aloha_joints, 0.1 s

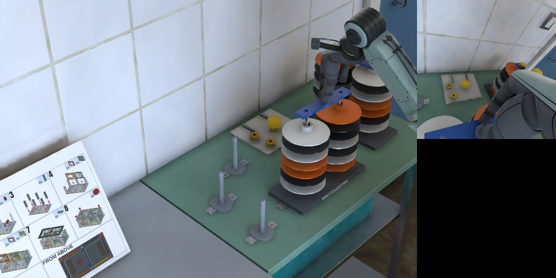R joints -24 1 134 -22 -108 48, 483 121 284, 1 19 -98, 84 -53 -10, 0, tips 20 45 148, 22 66 150, 8 54 76, -13 51 68. Torso joints 794. Base. Camera -613 1113 1213, 70 -41 -59, -53 -85 -3
[-0.415, 0.020, 2.339, -0.388, -1.888, 0.831, 0.00, 0.020, 0.045, 0.148, 0.022, 0.066, 0.150, 0.008, 0.054, 0.076, -0.013, 0.051, 0.068, 0.794, 0.000, 0.000, 0.000]

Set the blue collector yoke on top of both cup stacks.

[-0.402, 0.014, 2.338, -0.368, -1.872, 0.807, 0.00, 0.023, 0.057, 0.144, 0.024, 0.055, 0.145, 0.008, 0.054, 0.076, -0.013, 0.051, 0.068, 0.794, 0.000, 0.000, 0.000]
